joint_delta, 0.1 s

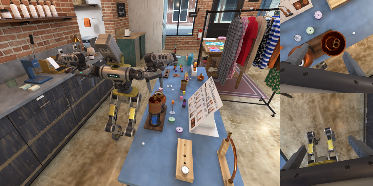R joints 134 41 -95 114 -50 98 -106, 315 -134 281, 0 0 -100, 0 -100 0, 110. L joints 26 119 5 118 -69 99 74, 299 420 297, 21 24 -95, 77 -63 0, 91. Torso joints 299. Base. Camera 1098 569 751, -81 -27 -51, -29 95 -4

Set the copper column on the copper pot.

R501500501502501500501500 L503500499501500501499500 B498500501
